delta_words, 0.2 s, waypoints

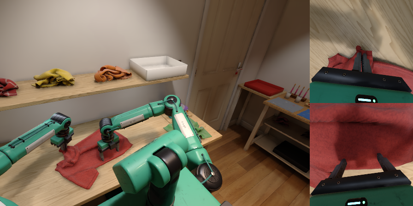R -217 742 639, 1 100 0, 69 -1 72, 90. L -476 703 637, -18 98 8, 31 -2 95, 4. Base. Camera 757, 3 51 86, 100 -7 0

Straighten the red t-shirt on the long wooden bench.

R right 1 down 3 near 2 tipaway 0 open 1 L left 5 up 13 away 4 tipaway 2 cw 7 tipleft 4 open 2 B500500500
